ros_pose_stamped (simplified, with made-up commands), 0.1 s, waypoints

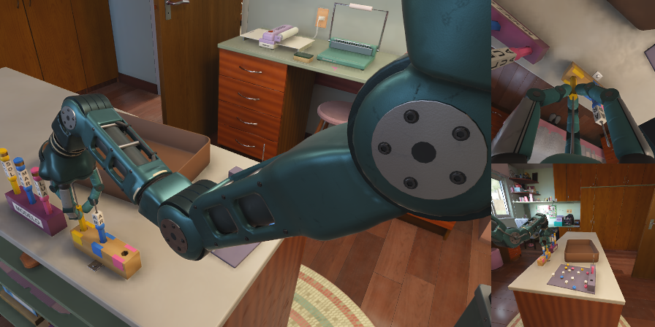R 609 -201 105, 1 1 -100, -100 9 -1, 7, tips 0 -12 152, 11 6 151, -10 6 152. Base. Camera 158 244 614, 20 -80 -56, -96 -28 6
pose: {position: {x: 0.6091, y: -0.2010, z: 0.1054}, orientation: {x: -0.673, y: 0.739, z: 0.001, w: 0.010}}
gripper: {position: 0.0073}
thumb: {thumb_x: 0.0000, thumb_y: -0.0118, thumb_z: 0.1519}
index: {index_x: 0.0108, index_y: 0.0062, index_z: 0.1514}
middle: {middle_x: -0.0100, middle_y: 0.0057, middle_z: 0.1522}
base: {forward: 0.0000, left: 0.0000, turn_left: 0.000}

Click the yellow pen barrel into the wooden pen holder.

pose: {position: {x: 0.6090, y: -0.2011, z: 0.1006}, orientation: {x: -0.674, y: 0.739, z: 0.001, w: 0.010}}
gripper: {position: 0.0000}
thumb: {thumb_x: 0.0000, thumb_y: -0.0016, thumb_z: 0.1467}
index: {index_x: -0.0004, index_y: -0.0009, index_z: 0.1453}
middle: {middle_x: 0.0022, middle_y: -0.0023, middle_z: 0.1449}
